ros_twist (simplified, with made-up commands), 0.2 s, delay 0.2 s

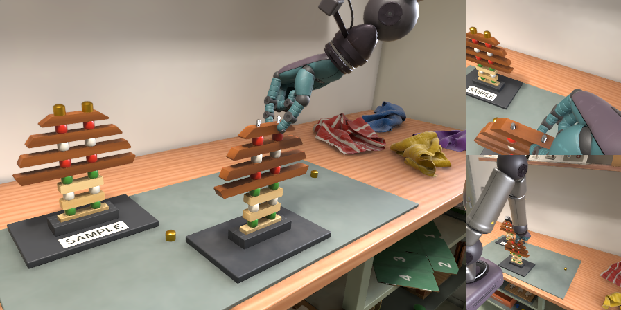R 468 64 228, 1 44 -90, 100 -2 0, 6, tips 16 32 124, 16 61 125, 7 45 63, -10 43 56, -22 42 51. Base. Camera 29 537 394, 71 -62 -33, -64 -77 4

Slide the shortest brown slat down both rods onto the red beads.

twist: {linear: {x: -0.001, y: -0.016, z: 0.015}, angular: {x: 0.00, y: 0.00, z: 0.00}}
gripper: {position: 0.015}
thumb: {thumb_x: -0.001, thumb_y: -0.024, thumb_z: 0.001}
index: {index_x: -0.001, index_y: 0.026, index_z: 0.001}
middle: {middle_x: 0.000, middle_y: 0.000, middle_z: 0.000}
ring: {ring_x: 0.000, ring_y: -0.005, ring_z: 0.008}
little: {little_x: 0.002, little_y: -0.005, little_z: 0.005}
cmd_vel: {linear: {x: 0.000, y: 0.000}, angular: {z: 0.00}}
